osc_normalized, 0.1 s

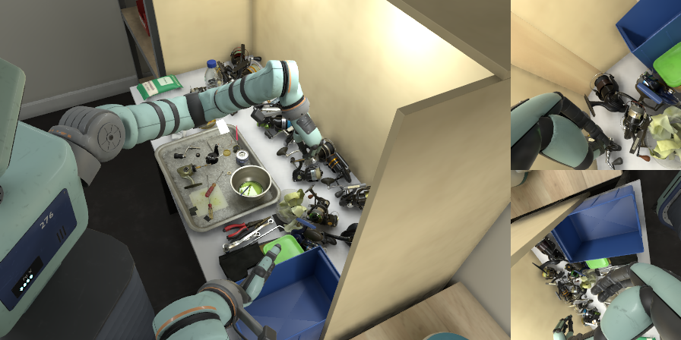R 504 96 341, 30 95 4, -19 10 -98, 54, tips 13 6 105, 18 73 105, 3 73 105. L 478 456 214, -4 15 -99, -92 37 9, 0, tips 10 -39 100, 16 -39 103, 6 -38 52. Camera 587 -221 921, -22 63 -75, 94 33 0

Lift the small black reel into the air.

[-0.001, 0.040, -0.013, -0.090, -0.001, -0.032, -0.35, 0.000, 0.000, 0.000, 0.000, 0.000, 0.000, 0.000, 0.000, 0.000, -0.011, -0.114, 0.088, -0.012, -0.016, -0.026, 1.00, -0.014, 0.098, 0.048, -0.025, -0.112, 0.057, -0.006, 0.013, 0.063]
